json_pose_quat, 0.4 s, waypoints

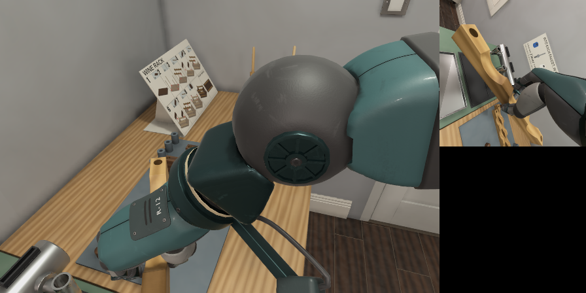R 20 498 1114, 28 16 -95, -47 88 1, 18, tips 16 30 125, 21 63 125, 5 63 126. Base. Camera -121 370 1403, 76 26 -60, 30 -95 -3
{"arm": {"position": [0.020, 0.498, 1.114], "rotation": [0.158, -0.237, 0.958, 0.045], "gripper": 0.018, "thumb": [0.016, 0.030, 0.125], "index": [0.021, 0.063, 0.125], "middle": [0.005, 0.063, 0.126]}, "base": [0.000, 0.000, 0.000]}

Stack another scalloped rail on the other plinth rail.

{"arm": {"position": [0.020, 0.498, 1.115], "rotation": [0.157, -0.238, 0.958, 0.045], "gripper": 0.003, "thumb": [0.018, 0.054, 0.116], "index": [0.020, 0.049, 0.120], "middle": [0.005, 0.053, 0.122]}, "base": [0.067, -0.001, -0.016]}
